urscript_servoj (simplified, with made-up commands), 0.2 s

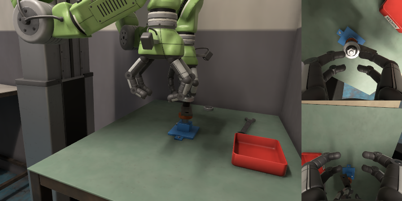R joints 2 -60 68 106 117 151 -58, 288 -206 150, 0 0 -100, -99 11 0, 47, tips 18 -31 131, 18 31 130, -18 32 131, -18 -32 131. L joints -42 -36 69 78 57 -144 -145, 319 -21 122, 0 0 -100, 43 -90 0, 28, tips 18 22 130, 18 -21 130, -18 -21 130, -18 21 130. Torso joints 818. Base. Camera 373 -645 260, -22 94 -25, 97 24 3
right: servoj([0.0362, -1.0509, 1.1904, 1.8542, 2.0478, 2.6358, -1.0193])
right: rq_move(161)
right: set_thumb([0.018, -0.031, 0.131])
right: set_index([0.018, 0.031, 0.130])
right: set_middle([-0.018, 0.032, 0.131])
right: set_ring([-0.018, -0.032, 0.131])
left: servoj([-0.7412, -0.6215, 1.2037, 1.3569, 0.9981, -2.5193, -2.5302])
left: rq_move(199)
left: set_thumb([0.018, 0.022, 0.130])
left: set_index([0.018, -0.021, 0.130])
left: set_middle([-0.018, -0.021, 0.130])
left: set_ring([-0.018, 0.021, 0.130])
set_torso([0.818])
set_base([0.000, 0.000, 0.0000])

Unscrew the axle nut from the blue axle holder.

right: set_thumb([0.018, -0.032, 0.131])
right: set_index([0.018, 0.031, 0.131])
left: servoj([-0.7380, -0.6218, 1.2014, 1.3592, 0.9971, -2.5180, -2.5340])
left: set_index([0.018, -0.022, 0.130])
left: set_middle([-0.018, -0.022, 0.130])
left: set_ring([-0.018, 0.022, 0.130])
